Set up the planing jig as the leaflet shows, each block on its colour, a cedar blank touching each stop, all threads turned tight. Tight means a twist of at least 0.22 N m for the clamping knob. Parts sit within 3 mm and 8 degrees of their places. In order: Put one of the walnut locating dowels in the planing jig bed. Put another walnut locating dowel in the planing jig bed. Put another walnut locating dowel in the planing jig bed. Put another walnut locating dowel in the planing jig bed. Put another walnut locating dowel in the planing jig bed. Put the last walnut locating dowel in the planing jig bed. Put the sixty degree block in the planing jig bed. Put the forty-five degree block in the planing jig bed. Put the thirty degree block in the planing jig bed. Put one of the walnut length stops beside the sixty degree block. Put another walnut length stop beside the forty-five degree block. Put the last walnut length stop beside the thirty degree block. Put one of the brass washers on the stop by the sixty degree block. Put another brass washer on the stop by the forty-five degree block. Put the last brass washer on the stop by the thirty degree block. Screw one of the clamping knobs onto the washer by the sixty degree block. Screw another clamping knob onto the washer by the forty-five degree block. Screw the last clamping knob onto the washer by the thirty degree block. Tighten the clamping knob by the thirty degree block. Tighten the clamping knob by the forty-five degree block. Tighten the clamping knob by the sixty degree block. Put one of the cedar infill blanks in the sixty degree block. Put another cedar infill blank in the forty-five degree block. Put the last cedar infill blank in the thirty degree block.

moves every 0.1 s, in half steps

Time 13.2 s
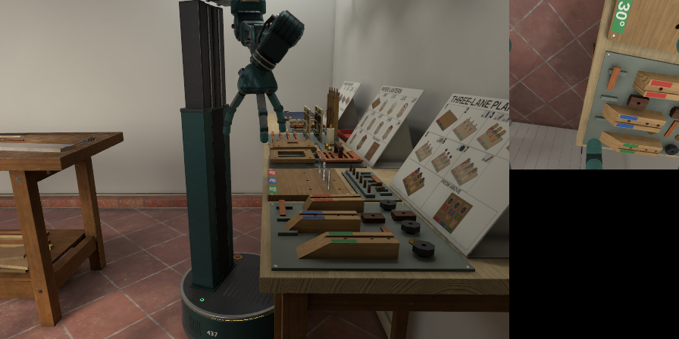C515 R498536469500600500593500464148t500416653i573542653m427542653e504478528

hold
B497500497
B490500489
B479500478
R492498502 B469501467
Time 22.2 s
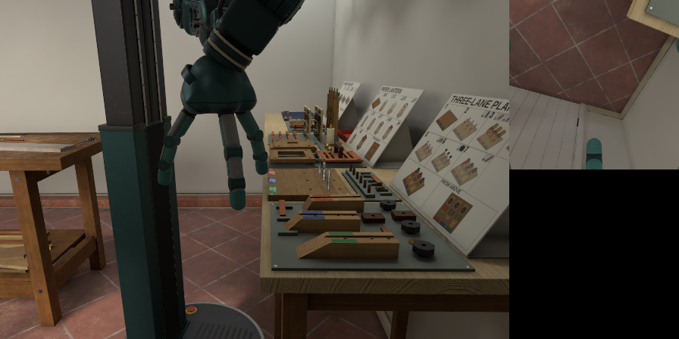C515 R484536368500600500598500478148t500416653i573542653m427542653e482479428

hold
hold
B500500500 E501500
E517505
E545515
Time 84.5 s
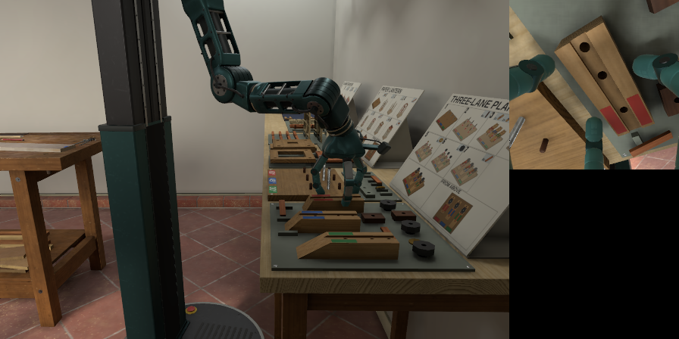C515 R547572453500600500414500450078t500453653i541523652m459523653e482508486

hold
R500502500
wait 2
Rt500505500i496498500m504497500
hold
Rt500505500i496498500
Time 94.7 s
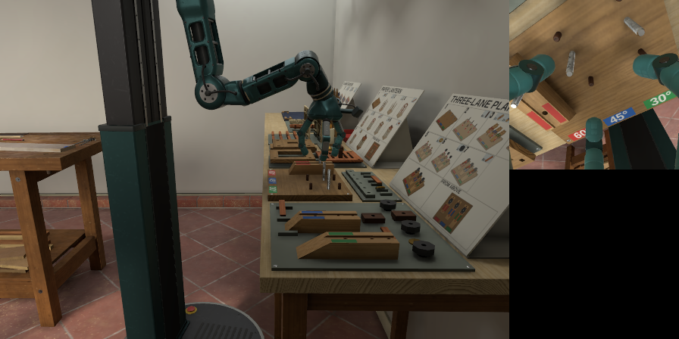C515 R542556492495600496411494455078t500452653i541524653m459524653e468514504

R490504400501502497500
R492506397
R492508399500500500500
R490510400501500497500
R490512400
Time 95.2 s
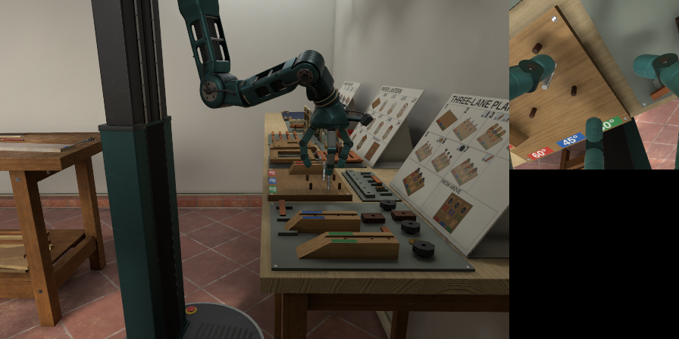C515 R540558464497600498411497455078t500452653i541524653m459524653e474512495

R491512402501500497500
R491512402
R489514402499502498500
R491516406499502498500
R492514414501500497500
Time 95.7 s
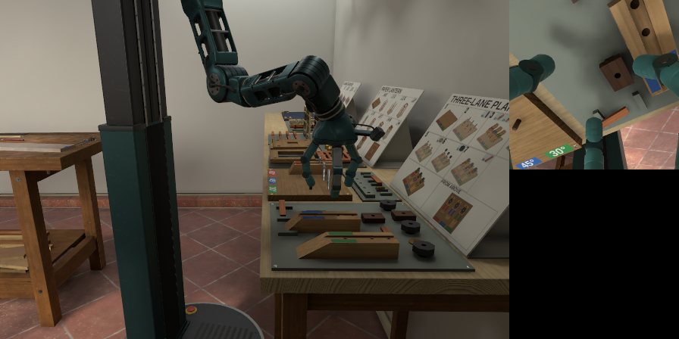C515 R538562437499600499410499456078t500452653i541524653m459524653e480507480

R494510435
R495508457
R498504479
hold
hold
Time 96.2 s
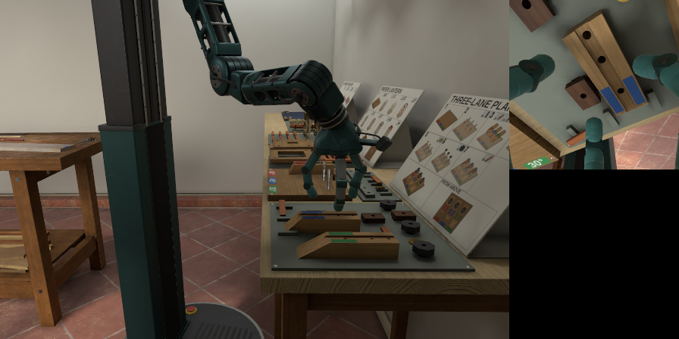C515 R537564426500600500410500456078t500452653i541524653m459524653e483503472

hold
R499514498
R500528496500498500500
R501534497
R500532500500498500500
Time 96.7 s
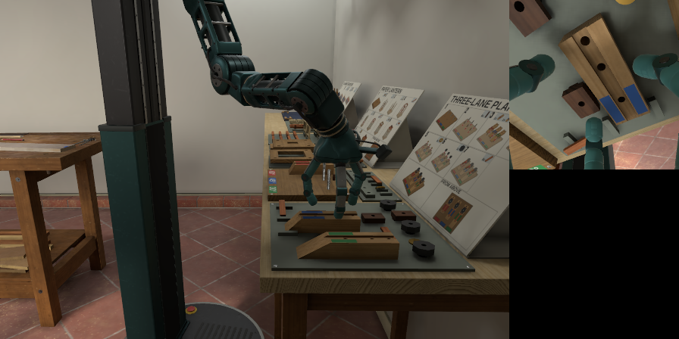C515 R537569426500600500411500455078t500452653i541524653m459524653e483502471

R501526502
R500518500
hold
R500502500
hold
hold
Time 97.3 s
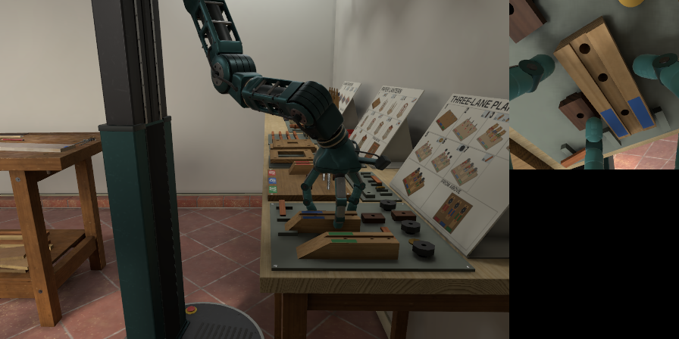C515 R537573426500600500411500454078t500452653i541524653m459524653e484501471

Rt500503500i497499500m503498500
Rt500505500i496497500m505497500
Rt500505500
Rt500505500i495497500m505497500
Rt500505500i495497500m505497500
Rt500506500i499500500m505497500
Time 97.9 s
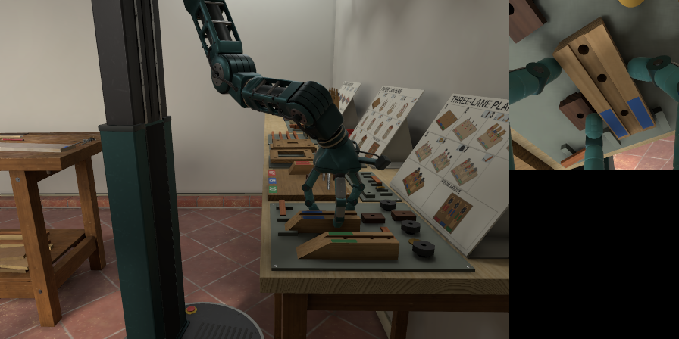C515 R537573426500600500411500454065t500459653i536521653m465520653e484501471

Rt500506500m505497500
Rt500506500m505497500
Rt500506500m505497500
Rt500506500m505497500
Rt500506500m501499500
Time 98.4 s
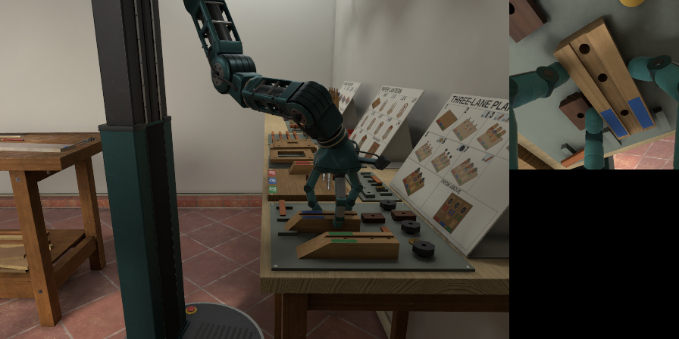C515 R537573426500600500411500454055t500468653i537521653m472516653e484501471

Rt500503499i494497499m504498499
Rt500504498i489493498m508496497
Rt500505497i486492496m511494495
Rm509496497
Rt500506498i487493497m509496497
Rm508497498
Rt500505499m508497498
Rm508498498
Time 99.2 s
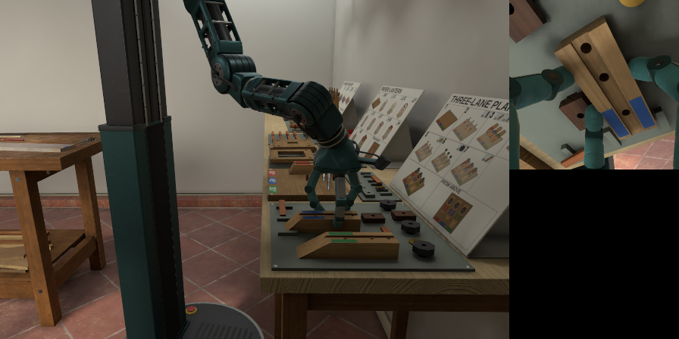C515 R537573426500600500411500454048t500473651i537521653m476514652e484501471

R500498500t500506499i481489495m510497497
R500488500t500512495i473485490m518493492
R500476506t500516493i469482487m522491489
R503466527t500516493i471483489m521488489
R504458550
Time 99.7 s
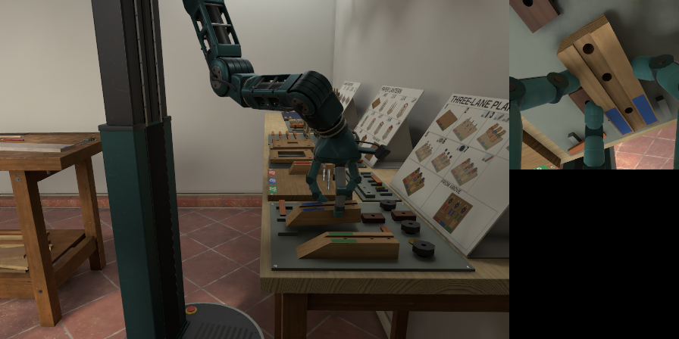C515 R538567430500600500411500454041t500479649i538522653m483510649e482503473

R508458575499500503500t500511495m516491491
R511460593
R510464600499498503500
R510468602
R512472601501500502500
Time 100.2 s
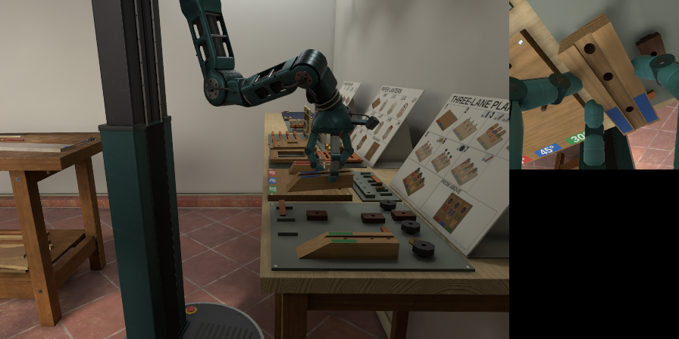C515 R540557456498600498411498454039t500480649i539522653m484509649e477510490

R512476601501500502500
R510478602
R511480604501498502500
R512484606500498504500
R511488604
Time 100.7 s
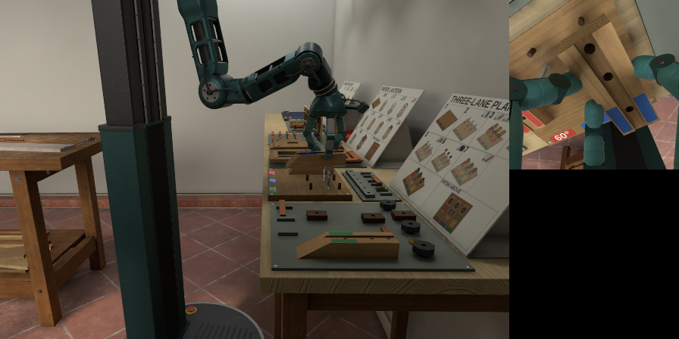C515 R543552485496600497412495453039t500480649i539522653m484509649e472513501

R511494599
R510500591501500502500
R506510567
R504518542
R501512519
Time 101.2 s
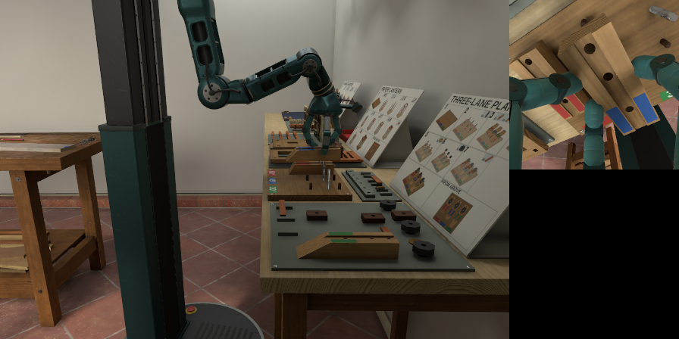C515 R544554504494600497412494453039t500480649i539522653m484509649e469513505

hold
hold
hold
R500500500
R501502502496500502500
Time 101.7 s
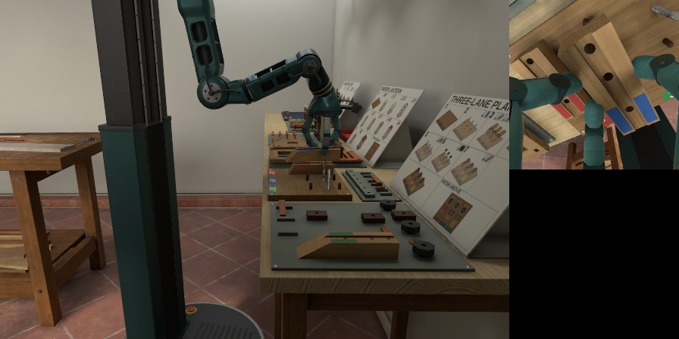C515 R544554504495600497412494453039t500480649i539522653m484509649e469514506

R504506505493504505500
R505508507493504505500
R503508503497502503500
R500506500
R499506498
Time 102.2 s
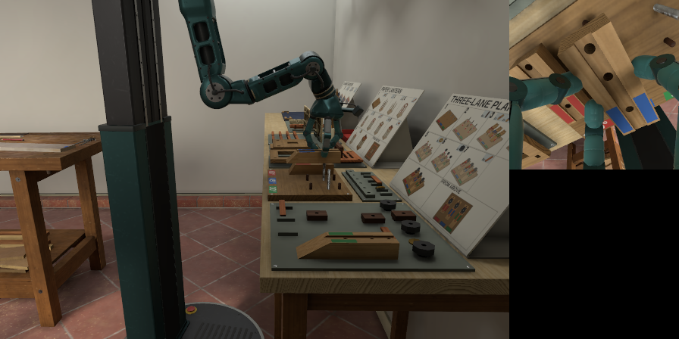C515 R545556504492599494411490455039t500480649i539522653m484509649e471513506

R498508501
R498508501
R500506500
hold
hold
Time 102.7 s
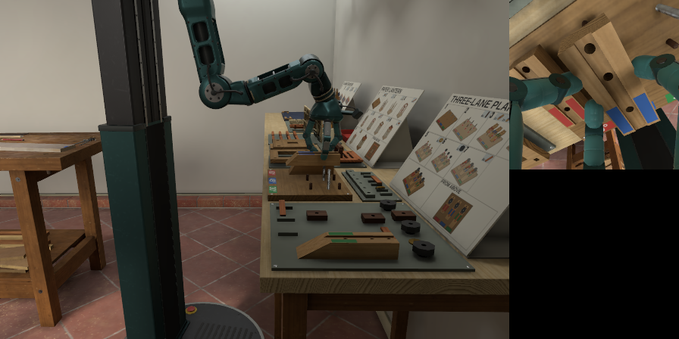C515 R545558504492599494411490455039t500481649i539523653m484509649e470513506

hold
R500512500
R500526500
R500528500
R500524500
R500518500
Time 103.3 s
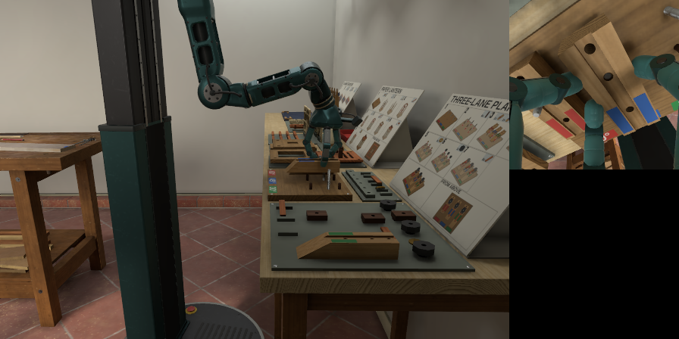C515 R545563504491599494411490455039t500481649i539523653m484509649e469514506

R500514500
R500512500
R500510500
R500510500
R500510500
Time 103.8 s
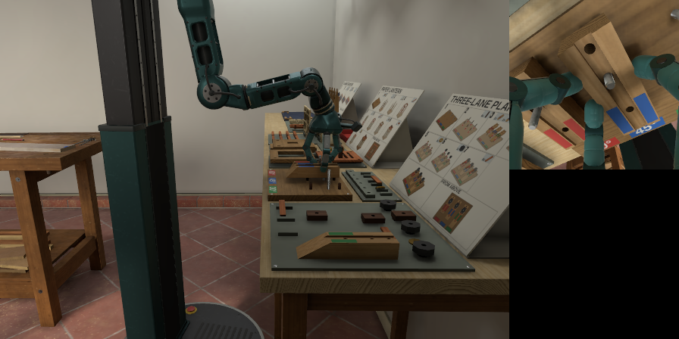C515 R545567504492599494411490455039t500481649i539523653m484509649e469514506

R500510500
R500512500
R500510500
R500508500
R500506500
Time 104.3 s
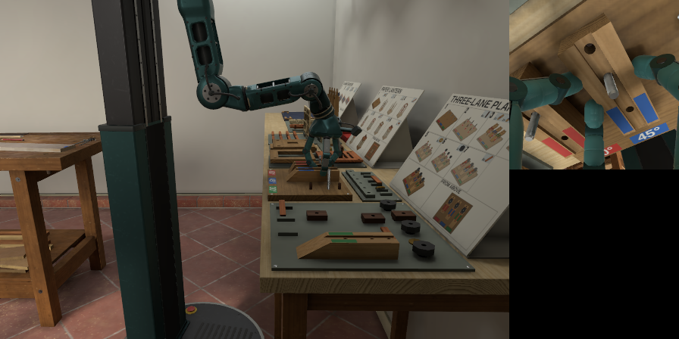C515 R545570504492599494411490455039t500481649i539523653m484509649e468514506

R500504500
R500502500
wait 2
Rt500505497i471483490m511494494
Rt500492501i483490495m497502500
Rt500478504i497498499m481511504
Rt500473504i502501499m476514504
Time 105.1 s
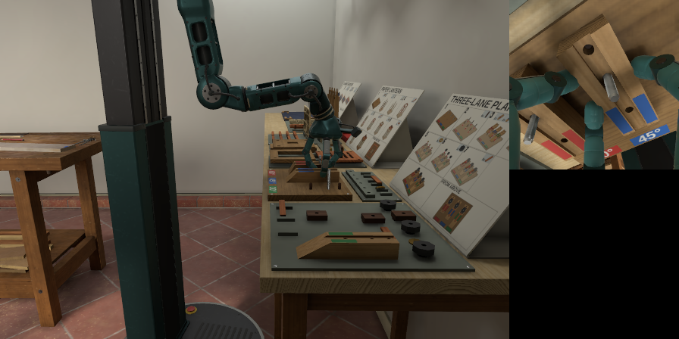C515 R545570504492599494411490455047t500473650i538522653m479512650e468514506

R501502502t500476503m476514503
Rt500489501i503502500m487507501
Rt500498500m496502500
Ri501500500
hold
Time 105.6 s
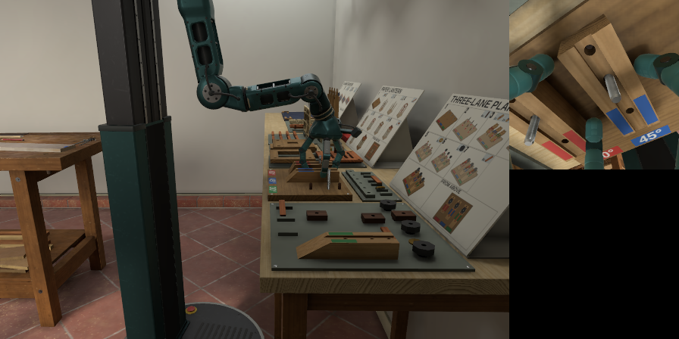C515 R545571505492599494411490455080t500452653i542524652m458524653e468514506

Ri499500500
R498488496500502500500
R499470492500504500500
R495456474501510497500
R494450444502520495500
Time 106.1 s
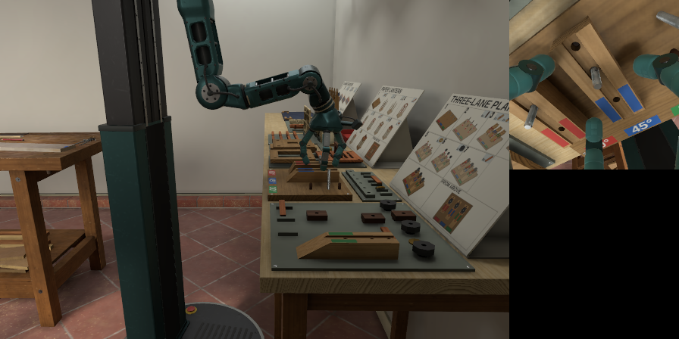C515 R545563500493600495408492461079t500452653i541524652m459524653e468514506

R490448420502526495500
R489450407502528495500
R489454407503528492500
R489460411501526493500
R491468428500522496500
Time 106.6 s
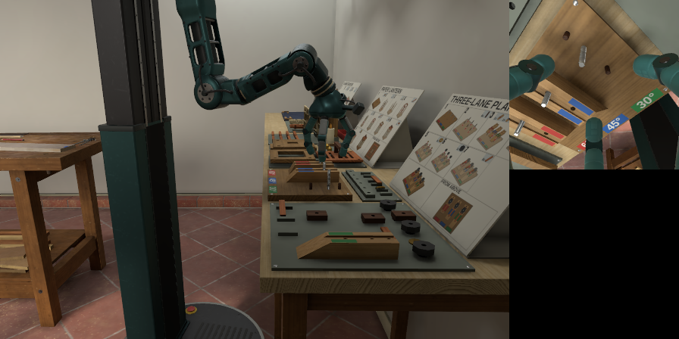C515 R542551476499600499401499485079t500452653i541524652m459524653e468513502

R495476446501518497500
R497486467500510500500
R498494486
hold
R501500502500500500500
hold
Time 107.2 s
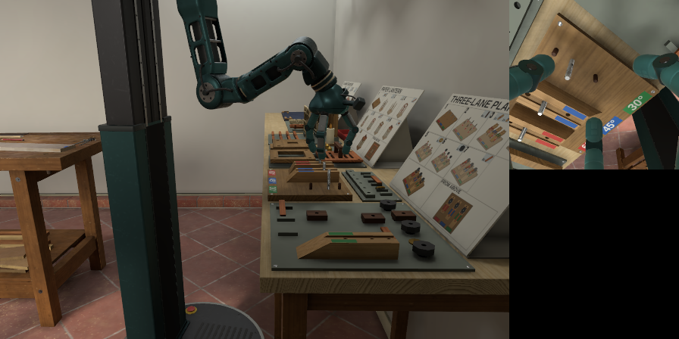C515 R541548470500600500400500491079t500452653i541524652m459524653e470513500

B498500497
B492500487
B484500472
R495498498 B476501457
B470502445
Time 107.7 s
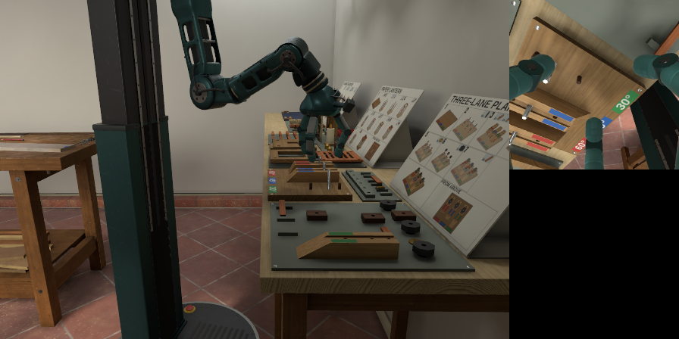C515 R532549463499600500400499499079t500452653i541524652m459524653e463513499

R493496499 B464502437
B461502433
B459503429
B459503428
B461503433
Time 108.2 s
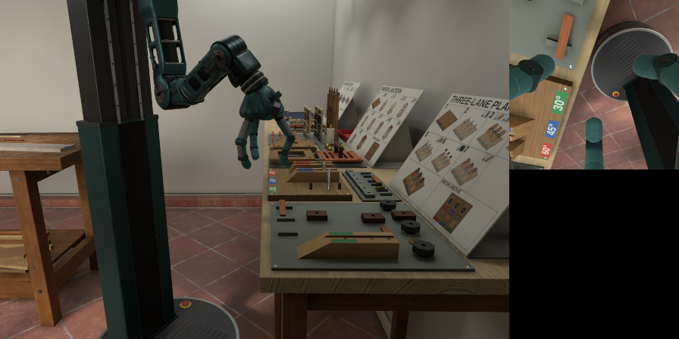C515 R496548448500600500403500525079t500452653i541524652m459524653e439513500

B465502440
B471502450
B477501461
B485501475
R506502499 B494500488
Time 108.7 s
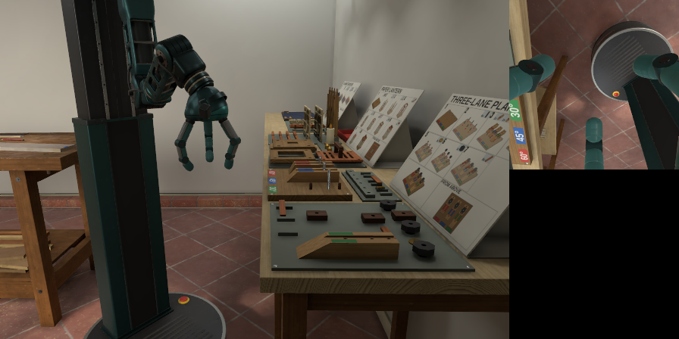C515 R469548443500600500409500542079t500452653i541524652m459524653e423513504

R506502499 B504500494
B516500490
B528500481
B539499472
B549499465
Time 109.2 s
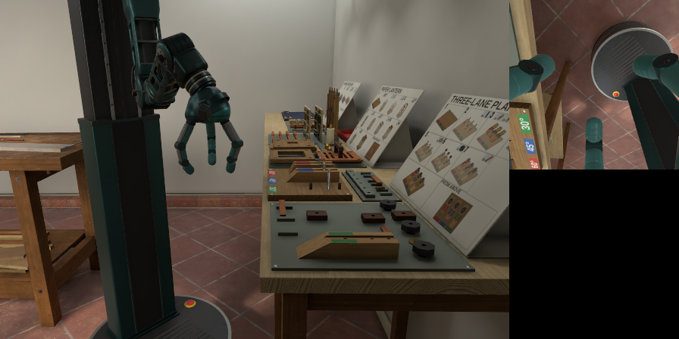C515 R472548433500600500412500547079t500452653i541524652m459524653e429513496

B557498462
B561498459
B562498459
R498500499 B561498460
B557498462
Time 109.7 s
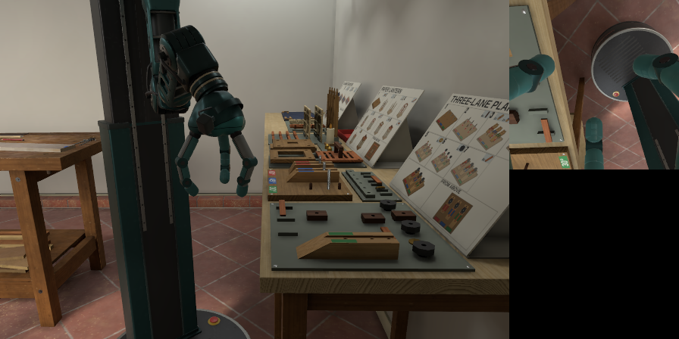C515 R480548398500600500420500559079t500452653i541524652m459524653e446513468

B551498466
B542499472
B531499480
B519499488
R497496507 B508500497
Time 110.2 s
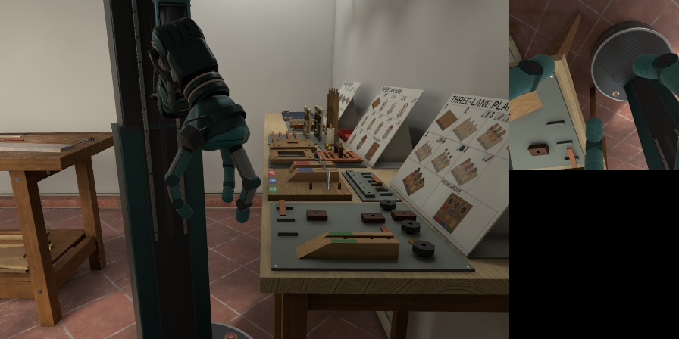C515 R481549376500600501426499567079t500452653i541524652m459524653e454513449

B502500507
B501500518
B503500530
R505502498 B505500540
B507500549
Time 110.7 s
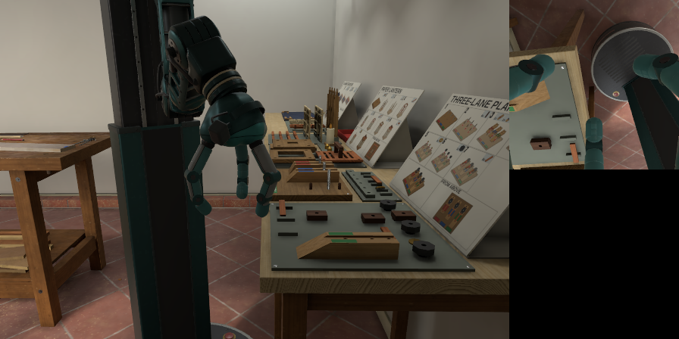C515 R490548379500600500421500561079t500452653i541524652m459524653e458513449

B508500557
B508500564
B509500570
R501498503 B510500574
B510500577
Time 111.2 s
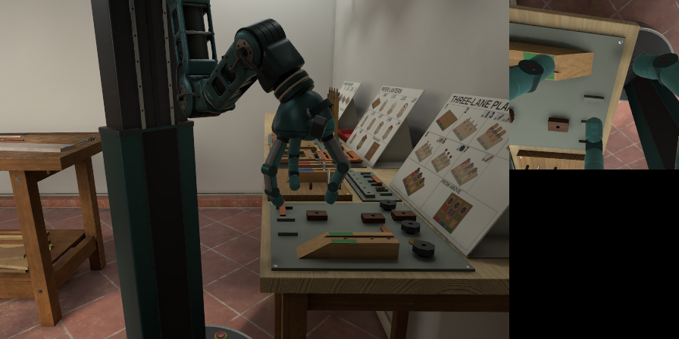C515 R517548391500600500408500539079t500452653i541524652m459524653e468513450

B510500578
B510500577
B510500575
B510500572
B509500567
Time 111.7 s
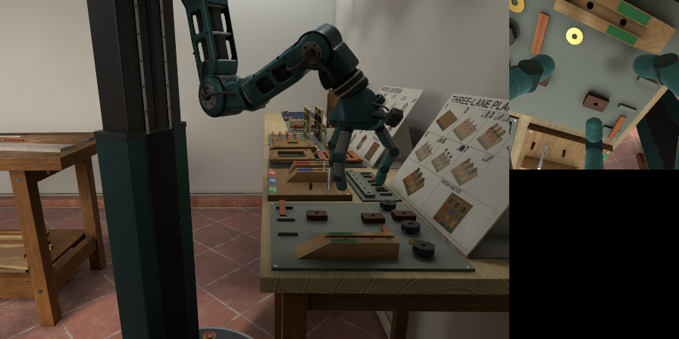C515 R543548412500600500401500511079t500452653i541524652m459524653e479513455

B508500560
B507500551
R499500498 B506500541
B504500531
R497500499 B503500520
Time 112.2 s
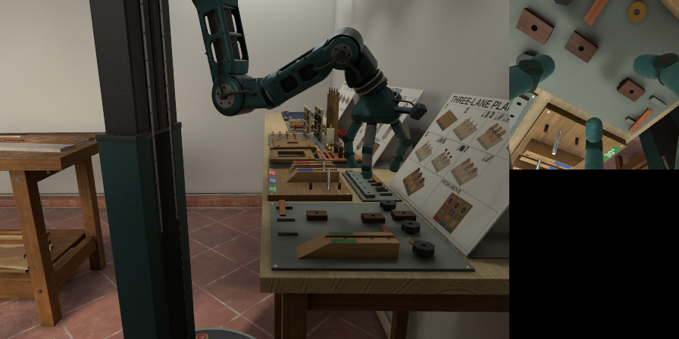C515 R556548429500600500400500493079t500452653i541524652m459524653e485513459

B501500509
R499500498
hold
hold
R500500500
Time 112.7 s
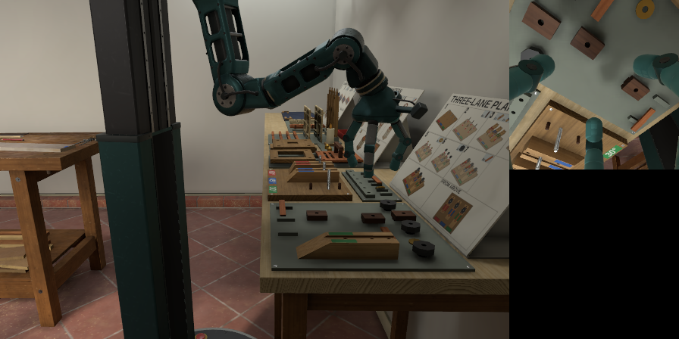C515 R557548430500600500400500491079t500452653i541524652m459524653e486513460

hold
hold
R495506489500496500500
R489514474500490500500
R484522457500484500500
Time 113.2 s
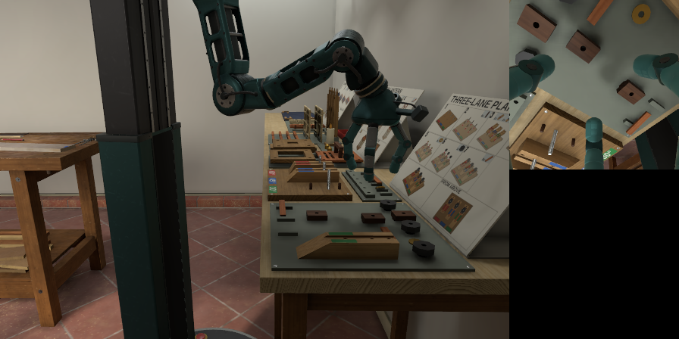C515 R556550428500600500401500488079t500452653i541524652m459524653e486513459

R480528443500480500500
R475536430500474500500
R470542424500472500500
R470540424500472500500
R473536431499474498500
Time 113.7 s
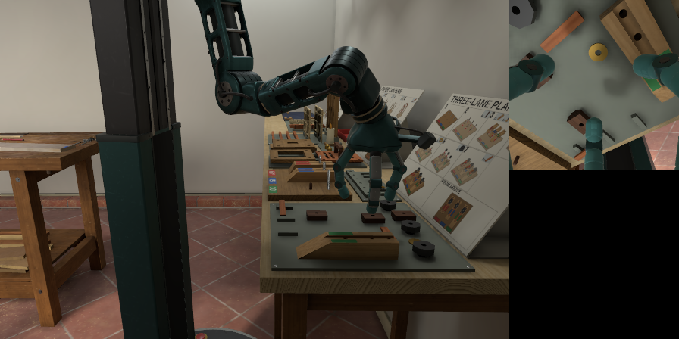C515 R549560409500600501406500465079t500452653i541524652m459524653e488511450

R479528446497480499500
R487518464498486501500
R495508483
R498502496
hold
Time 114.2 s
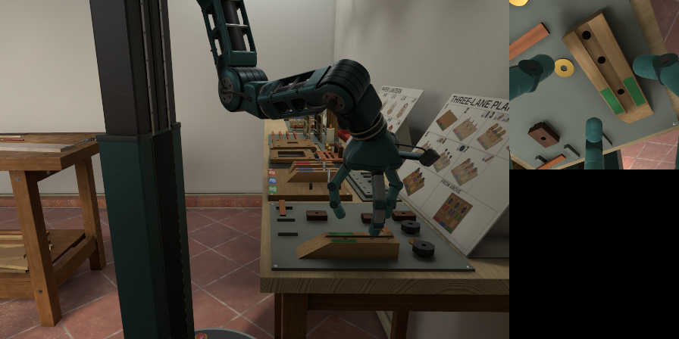C515 R546564400500600500411500455079t500452653i541524652m459524653e490509445

hold
R500500500
R500502500
R501514497500498500500
R501528497
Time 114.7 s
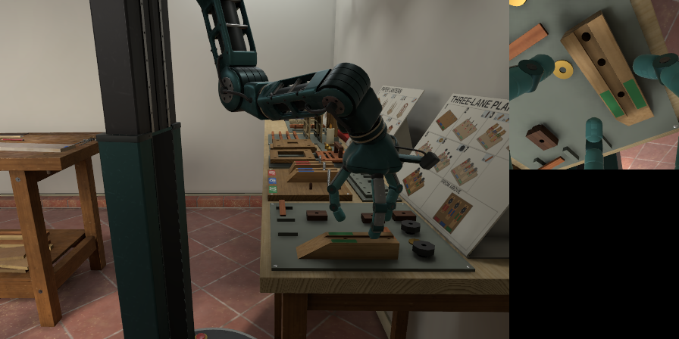C515 R546566400500600500411500454079t500452653i541524652m459524653e490509444

R501532497
R500532500
R500526500
R500518500
R500510500
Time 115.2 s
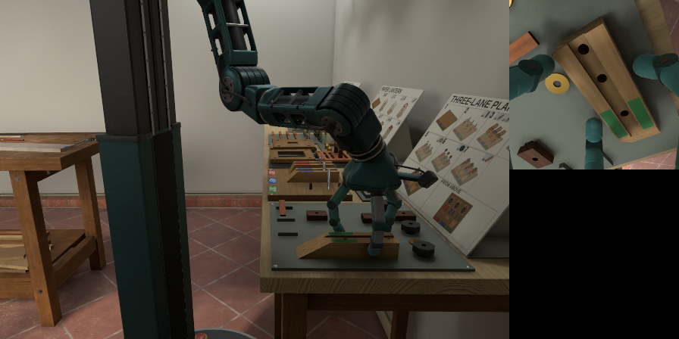C515 R546573400500600500411500454079t500452653i541524652m459524653e491509444

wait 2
Rt500503500i498499500m503499500
Rt500505500i496498500m504497500
Rt500505500i496497500
Rt500505500i496497500m505497500
Rt500505500i496497500m505497500
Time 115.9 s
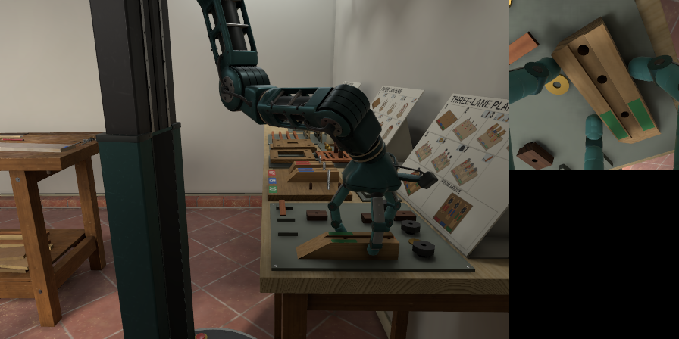C515 R546574400500600500411500454068t500458653i537521653m464521653e491509444

Rt500505500i496497500m505497500
Rt500505500i500500499m505497500
Rt500505500i501501500m505497500
Rt500506500m505497500
Rt500506500m505497500
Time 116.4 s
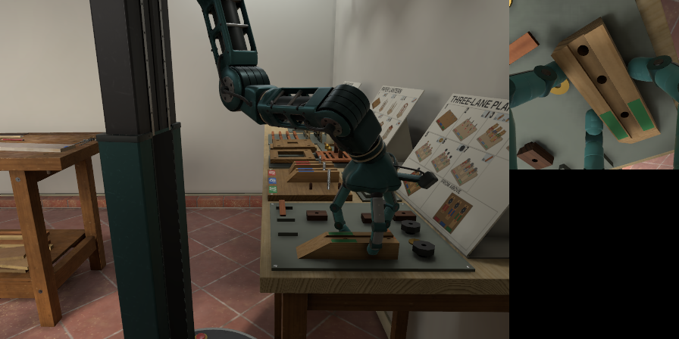C515 R546574400500600500411500454057t500466653i537521653m470517653e491509444

Rt500506500m505497500
Rt500501500i499499500m502499500
Rt500503499i493496499m505497498
Rt500506497i488493497m509495496
Ri487493497m509495496
Rt500507498i486492497m509495497
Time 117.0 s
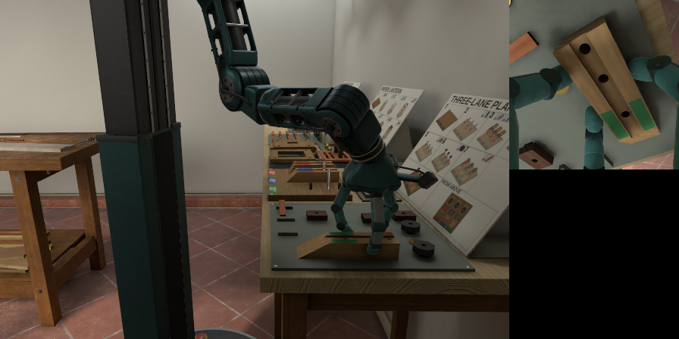C515 R546574400500600500411500454050t500471651i536521653m475514652e491509444

Ri488493497m508496498
Rt500505499m508497498
Rt500504499m508497498
R500498500t500506498i482490495m510496496
R500488500t500512496i474485491m518492493
R500478504t500515494i470483488m522490490
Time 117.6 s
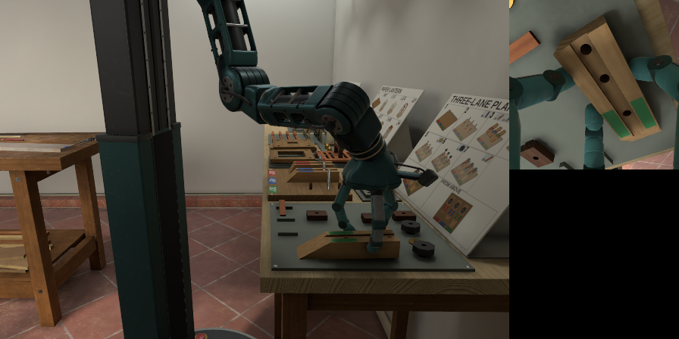C515 R546572400500600500411500454045t500475651i537521653m479512651e490509444

R500470522t500515493i472484489m520488489
R499466544
R498464568499500503500m515491491
R499466585500500504500
R498470594
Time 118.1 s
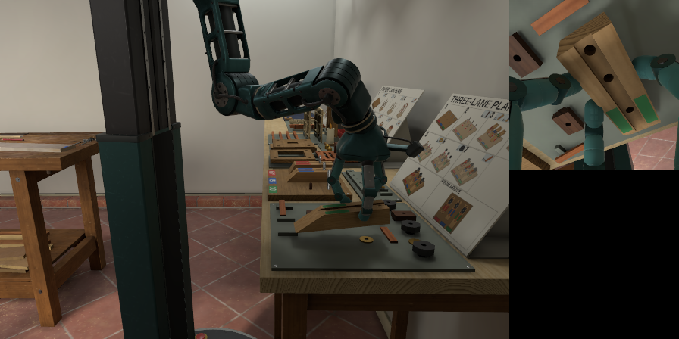C515 R546563416499600499411498454039t500481648i539523653m484509649e486512454

R499474596501498502500
R499478596499498503500
R499480596500500504500
R498480598
R498482598501500502500
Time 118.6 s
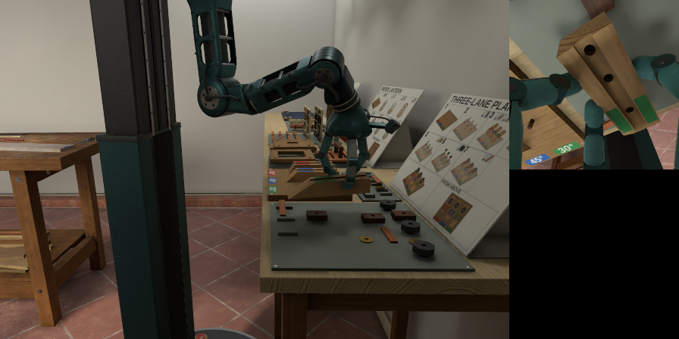C515 R545557443496600498412496454039t500481648i539523653m484509649e476514466

R498484598501500502500
R500486598501500502500
R500488598502500504500
R499490596
R498492592501498502500
